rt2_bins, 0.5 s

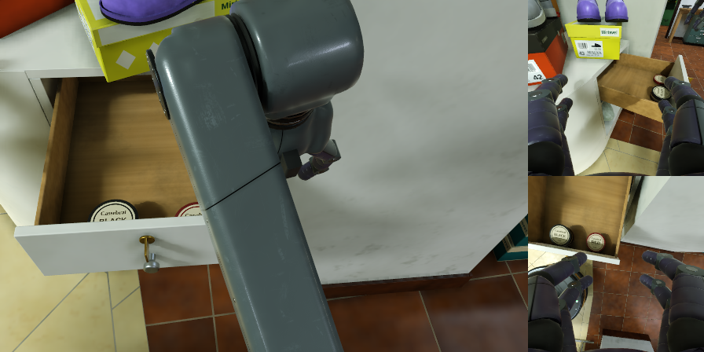R 701 -6 254, 19 22 -96, 84 -55 4, 88, tips 22 -56 176, 22 52 176, -22 52 176, -22 -52 176. L 512 421 202, 88 -35 -32, -38 -93 -1, 151, tips 22 88 176, 22 -88 176, -22 -88 176, -22 88 176. Camera 413 -207 749, 46 31 -83, 63 -77 6

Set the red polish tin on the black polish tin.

0 128 183 82 101 141 107 97 128 128 128 128 128 128 128 128 128 128 128 128 128 128 128 128 128 128 0 128 128 128 128 128 128 128 128 128 128 128 128
